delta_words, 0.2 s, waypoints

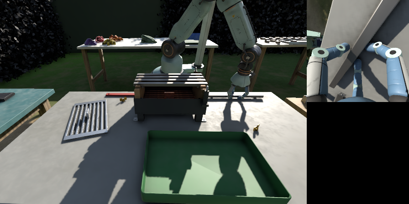R 460 434 805, 0 98 18, -5 18 -98, 39, tips 0 -28 147, 23 13 146, -24 13 146. Base. Camera 451, -1 50 87, 100 2 0

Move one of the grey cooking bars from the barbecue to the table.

R up 3 tipaway 0 open 5t500500500i505502502m497501502
